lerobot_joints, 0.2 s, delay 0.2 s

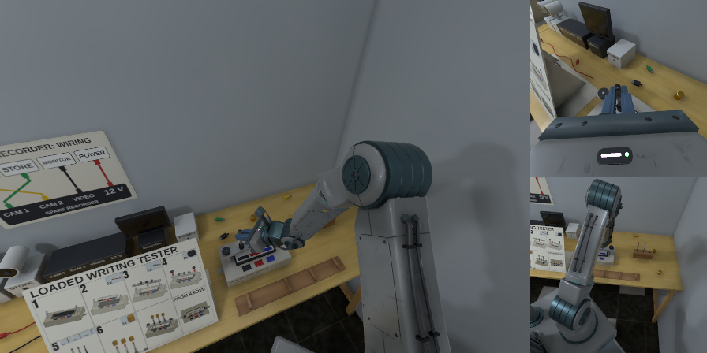R joints -23 40 17 124 119 39 12, 395 437 932, 4 85 -53, 100 -4 0, 8. Torso joints 548. Base. Camera 3 183 1570, 72 29 -63, 38 -93 0
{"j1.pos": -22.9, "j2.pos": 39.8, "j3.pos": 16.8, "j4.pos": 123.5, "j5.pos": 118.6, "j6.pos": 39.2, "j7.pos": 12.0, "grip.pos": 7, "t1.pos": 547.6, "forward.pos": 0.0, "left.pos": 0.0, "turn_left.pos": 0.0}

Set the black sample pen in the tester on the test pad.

{"j1.pos": -23.1, "j2.pos": 40.5, "j3.pos": 16.6, "j4.pos": 123.4, "j5.pos": 119.3, "j6.pos": 39.5, "j7.pos": 11.1, "grip.pos": 0, "t1.pos": 547.5, "forward.pos": 0.0, "left.pos": 0.0, "turn_left.pos": 0.0}
